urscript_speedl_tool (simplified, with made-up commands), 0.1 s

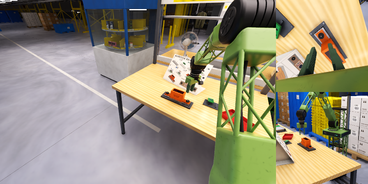R 413 536 760, 0 100 0, -87 0 -49, 36. Base. Camera 666, 0 58 82, 100 0 0

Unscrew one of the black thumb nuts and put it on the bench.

speedl(in_tool([0.009, -0.006, 0.045, 0.00, 0.00, 0.00]), a=5)
rq_move(166)
set_base([0.000, 0.000, 0.00])
